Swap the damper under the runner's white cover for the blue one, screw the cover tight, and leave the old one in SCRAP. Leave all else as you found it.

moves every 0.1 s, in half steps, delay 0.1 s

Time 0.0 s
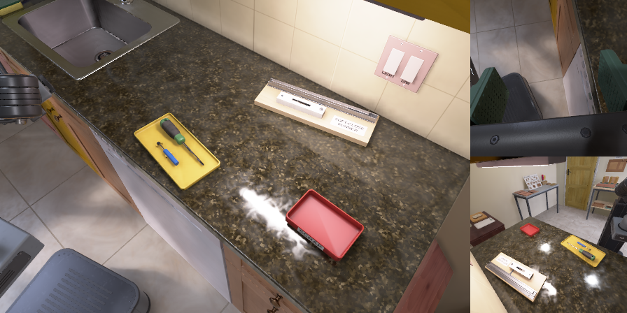C553 R378624385449560561570488570094e331569319

hold
B500500497
B500500490
B500500479
B500500468
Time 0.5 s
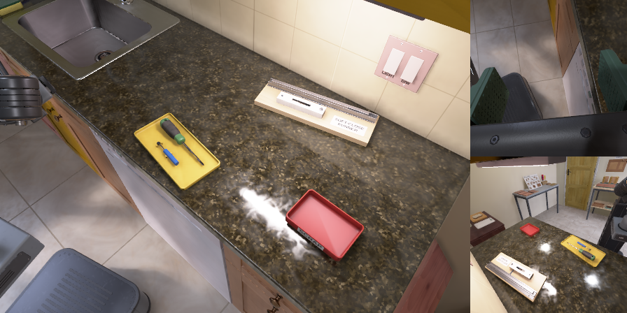C553 R380624384450560562572488569094e331569319

R501500499 B500500458
B500500450
B500500443
B500500437
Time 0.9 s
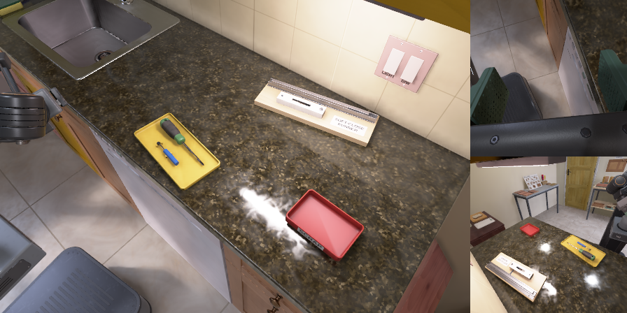C553 R392624373460560569582488557094e333569317

B500500431
R501500499 B500500427
B500500424
B500500422
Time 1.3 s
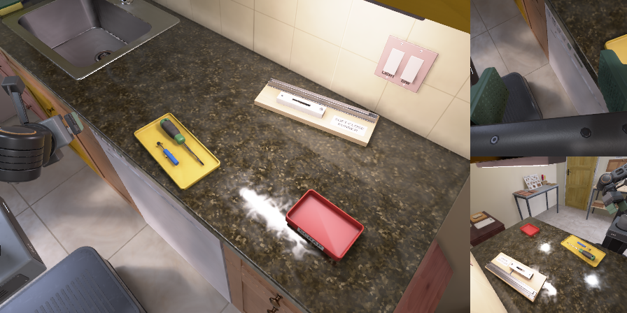C553 R404624358474560576591488540094e335569315

B500500421
B500500422
B500500425
B500500429
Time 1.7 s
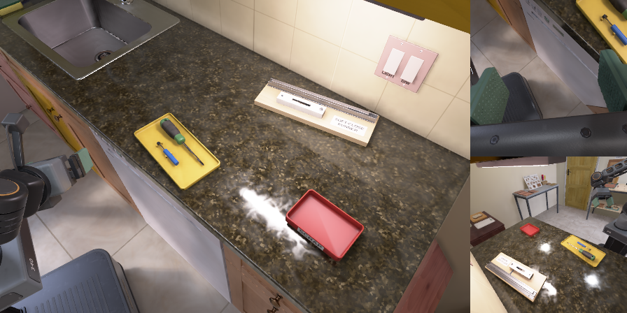C553 R414624337493560580598488517094e337569312

B500500434
B500500440
B500500448
B500500456
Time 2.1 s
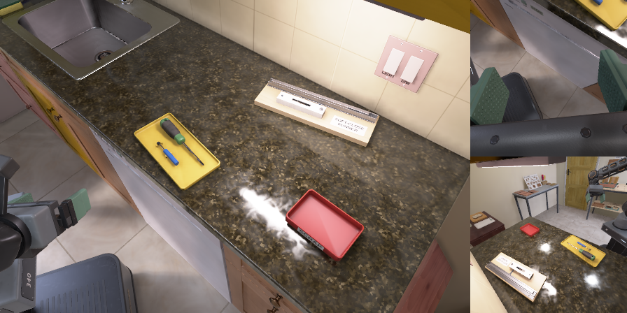C553 R419624316510560579599488496094e339569307

R500500503 B500500465
B500500475
B500500486
B501500494
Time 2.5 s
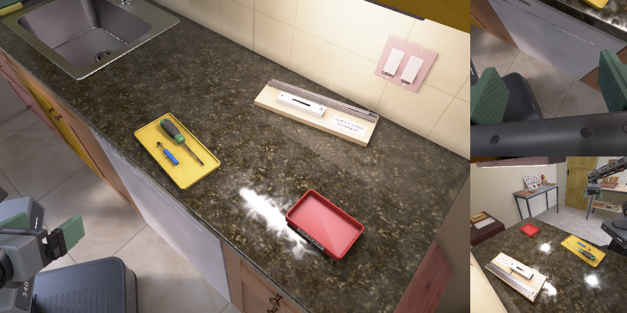C553 R420624309517560578599488488094e339569306

B509500496
B523500493
B538500488
B549499483
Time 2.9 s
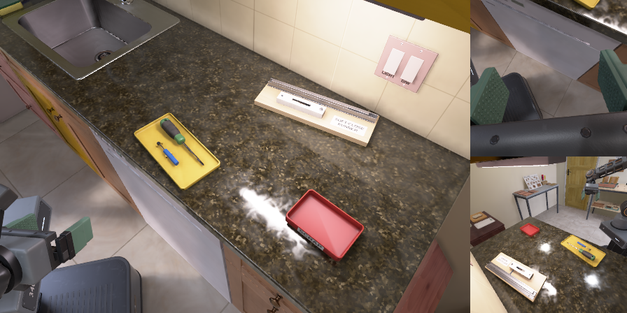C553 R429623308519560578598488485094e348569307

B555499480
B556499481
B553499483
B546499485
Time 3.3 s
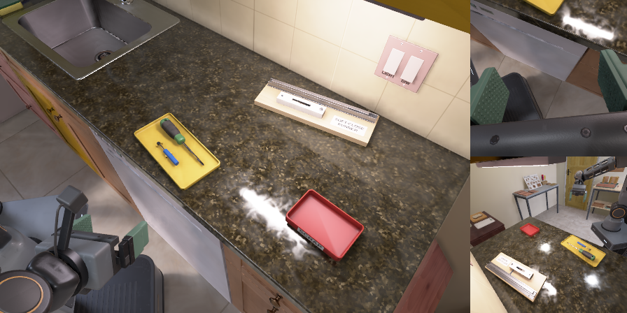C553 R450624306523560577597488480094e366569310

B535500489
B521500494
B508500501
B505500515
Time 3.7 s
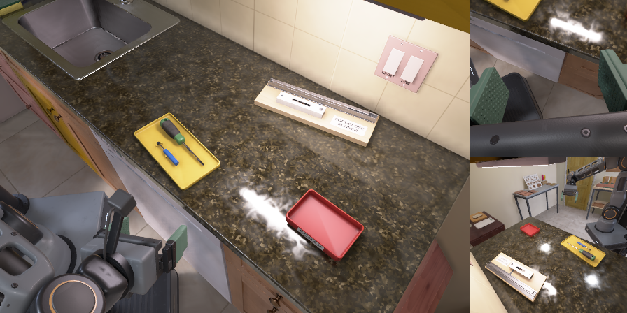C553 R464624305525560576597489478094e382569311

B508500532
R503502503 B511500540
B510500534
B506500518
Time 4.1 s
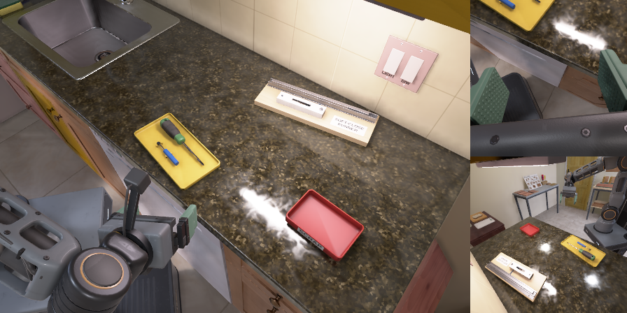C553 R467624316517560578599488487094e386569313

hold
R500498497 B500500499
B501500502
B502500505
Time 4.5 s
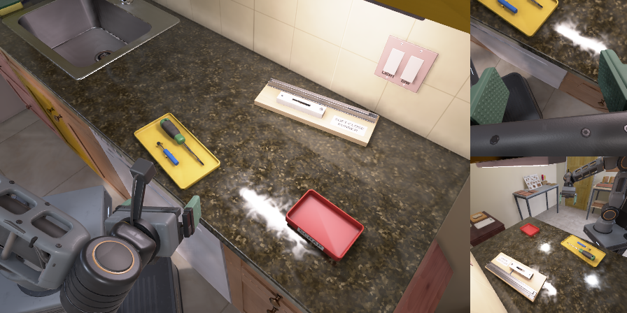C553 R468623317516560578599488488094e387569314

B502500507
B502500509
B503500511
B504500512
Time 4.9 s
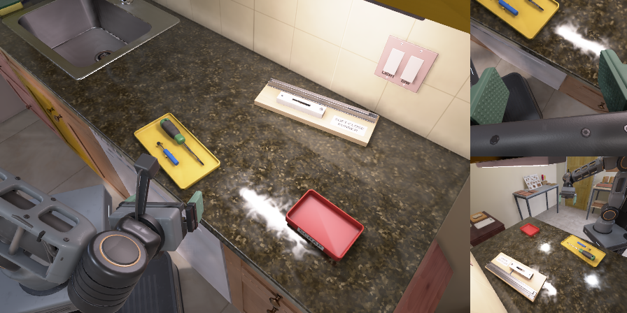C553 R469623320514560579599488491094e388569314

B504500513
B504500514
B505500515
B505500516
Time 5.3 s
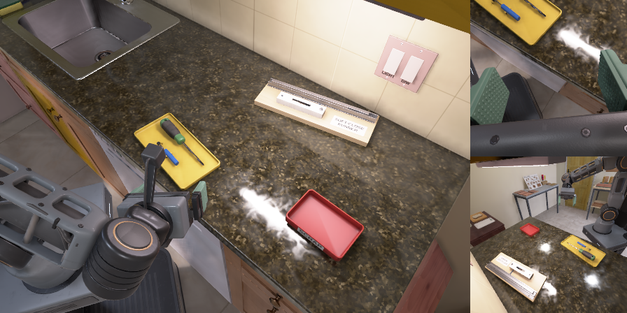C553 R470623324511560579599488495094e390569316

B505500516
B505500517
B505500517
B505500517
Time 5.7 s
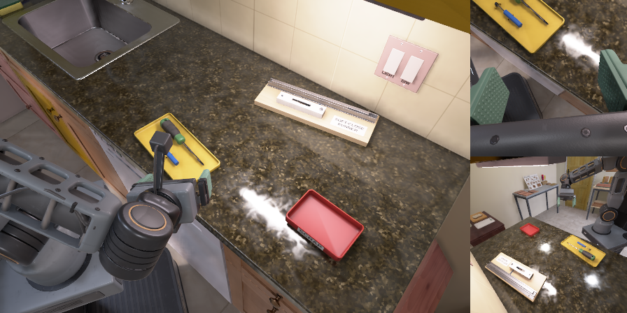C553 R472624330507560580599488501094e392569317

B505500517
B506500517
B506500517
B505500516
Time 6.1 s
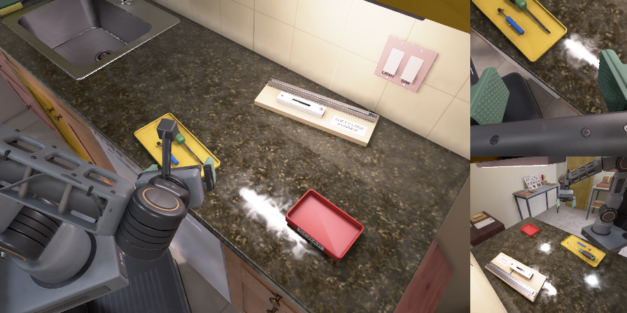C553 R473623335503560580599488505094e393569319

B504500516
B504500515
B505500514
B504500512
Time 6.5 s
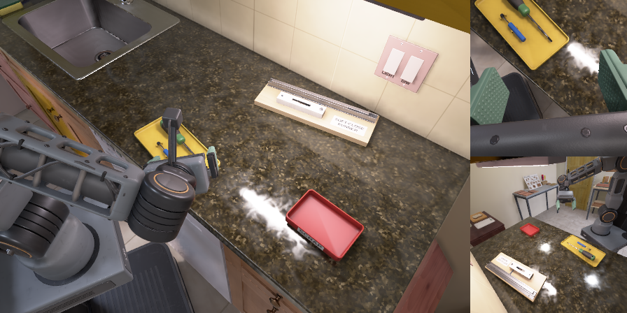C553 R474623341499560580599488510094e395569320

B504500511
B503500510
B503500509
B502500508
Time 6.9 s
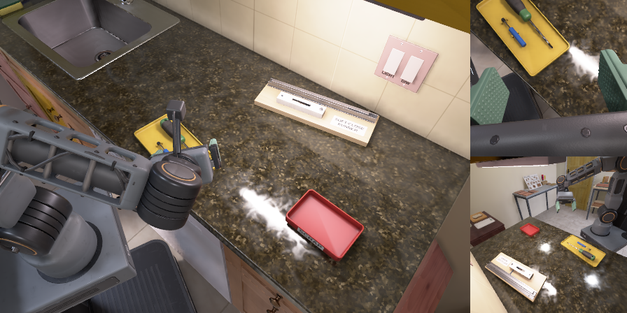C553 R474623345496560580598488513094e397569322

B502500506
B501500504
B501500502
hold
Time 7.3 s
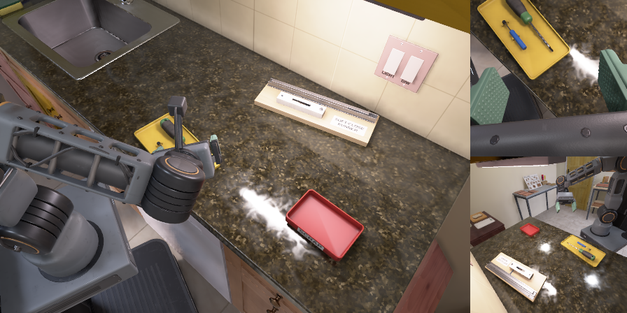C553 R474624347495560580598488515094e397569322

hold
B500500501
hold
B501500502
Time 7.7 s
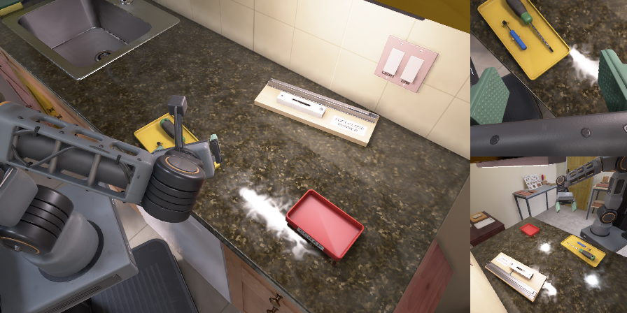C553 R474623347495560580598488515094e397569322

B501500503
B501500504
B501500504
B501500505
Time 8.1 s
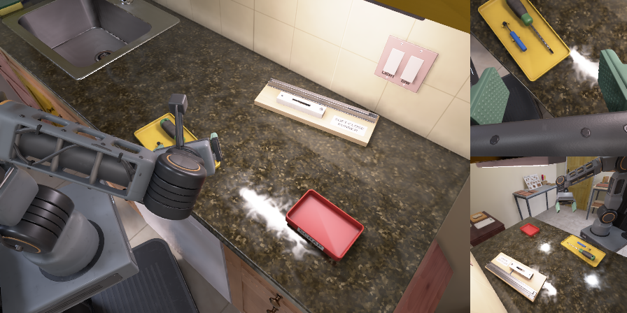C553 R474623348494560580598488516094e397569323

B502500505
B502500505
B502500506
B502500507
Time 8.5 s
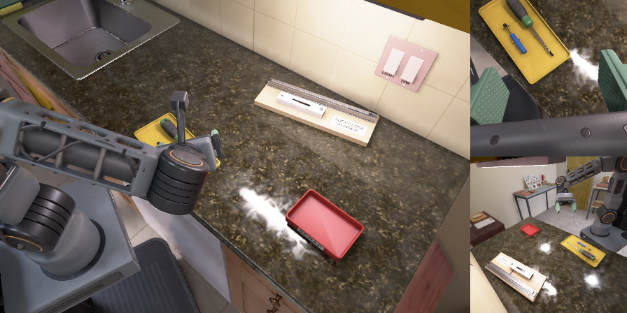C553 R475623350493560580598488518094e398569323

B502500507
B502500507
B502500507
B502500508
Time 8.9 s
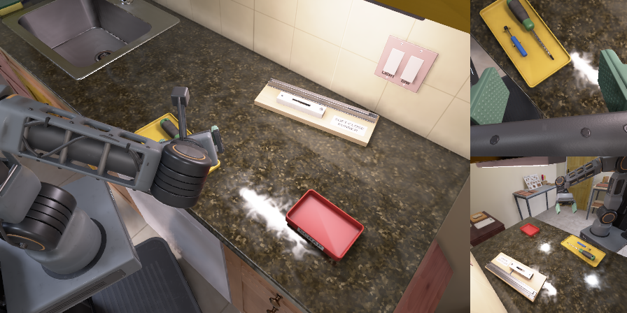C553 R475623352491560579597488520094e398569324

B502500508
B503500508
B503500508
B503500509
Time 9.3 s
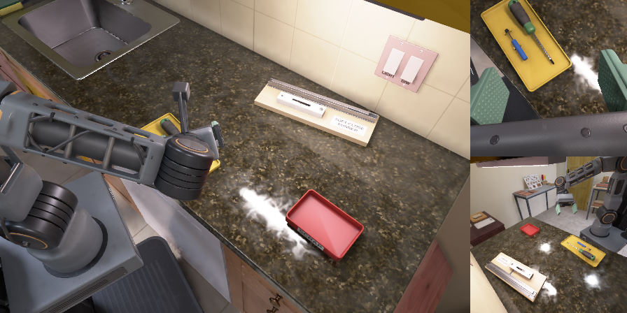C553 R475623355489560579597488522094e399569325

B503500509
B503500509
B504500509
B504500509
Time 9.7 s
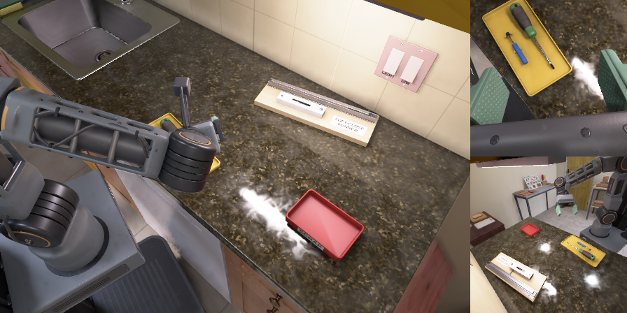C553 R474623358487560579596488524094e400569326

B504500509
B504500509
B504500509
B504500509
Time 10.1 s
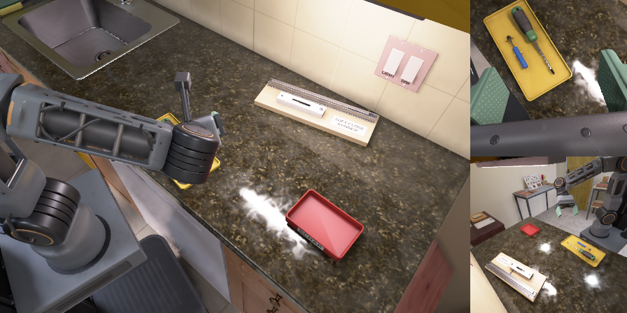C553 R474623361485560578595488527094e401569327

B504500508
B504500508
B504500508
B504500507
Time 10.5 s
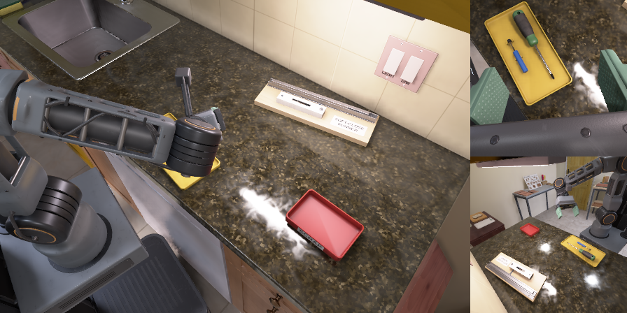C553 R474623364483560578595488530094e401569328

B503500506
B498500495
B494502483
B492502478
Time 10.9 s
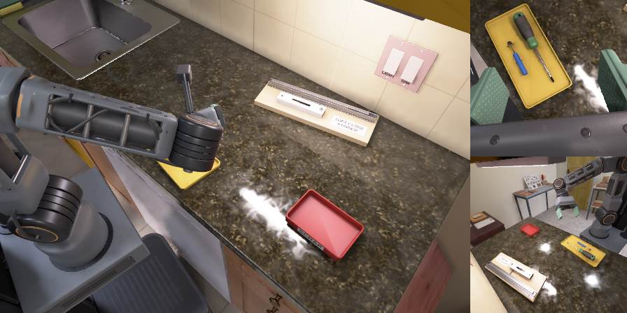C553 R474624364483560578595488529094e401569328

hold
hold
hold
hold
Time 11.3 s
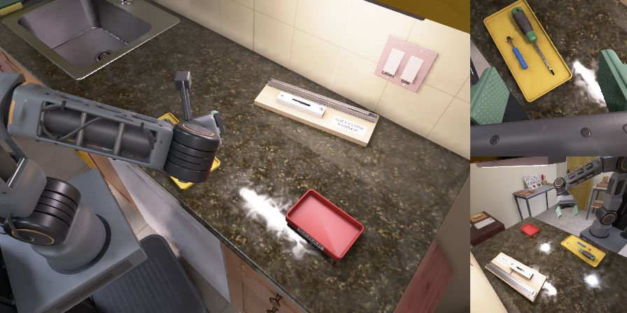C553 R474623361485560579596488527094e401569327

hold
hold
hold
hold
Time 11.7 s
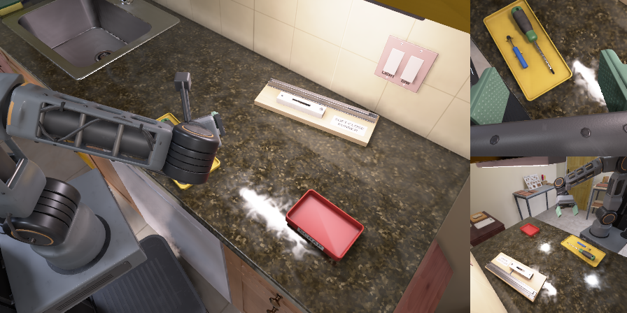C553 R474623360485560579596488527094e401569327

hold
B500500500
hold
hold
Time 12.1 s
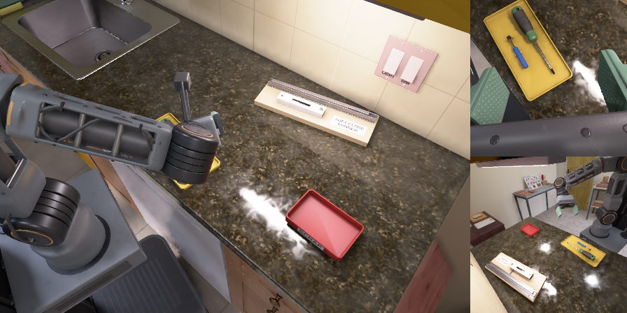C553 R474623360485560579596488527094e400569327

hold
hold
R489518515487494506460
R477540531470488514460
R468556545455482516460
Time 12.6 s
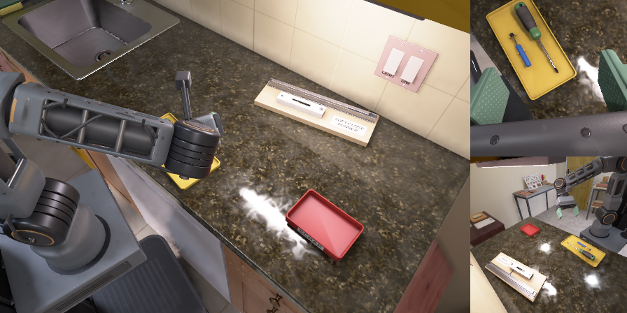C553 R473626363481565573595494530094e401569327

R461564549444478513500
R461564549440478505500
R464558546439478495460
R469550544443480487464
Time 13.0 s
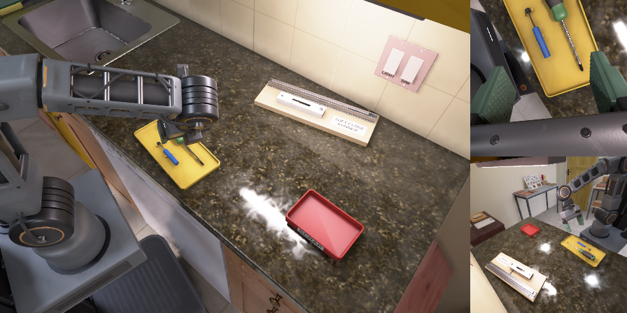C553 R463642374467590529588518544069e405569330

R475542547447480477500
R480534553455478468500
R483526556462478464500
R483518561471478459500
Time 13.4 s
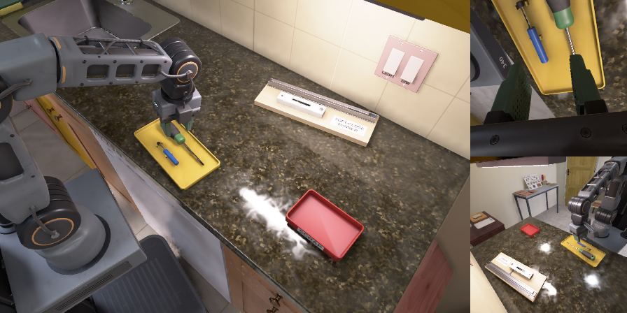C553 R459649384483598494584518551042e407570334

R484512566480478459500
R484506557489482467500
R488502540494488476500
R493500519499494487500
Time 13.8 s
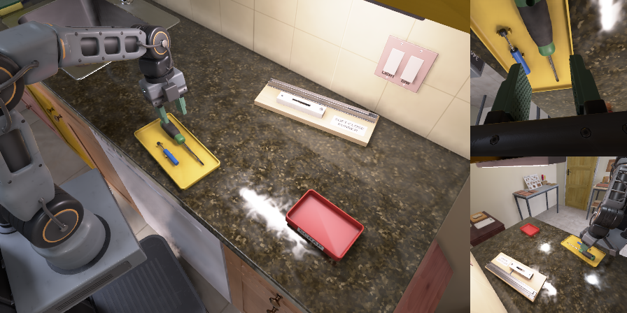C553 R456652397512597480579503562042e407571341

R498500507
hold
R501500499500500500500
hold
hold
